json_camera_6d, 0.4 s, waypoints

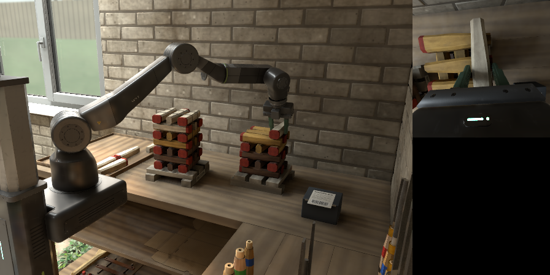R 296 -32 1444, 14 81 56, 89 14 -43, 47. Base. Camera 625, 1 -96 -29
{"arm": {"position": [0.296, -0.032, 1.444], "rotation": [0.424, -0.566, 0.707, 0.894, 0.138, -0.426], "gripper": 0.047}, "base": [0.000, 0.000, 0.000]}

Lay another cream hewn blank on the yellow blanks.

{"arm": {"position": [0.287, -0.080, 1.427], "rotation": [0.424, -0.566, 0.707, 0.894, 0.138, -0.426], "gripper": 0.047}, "base": [0.000, 0.000, 0.000]}
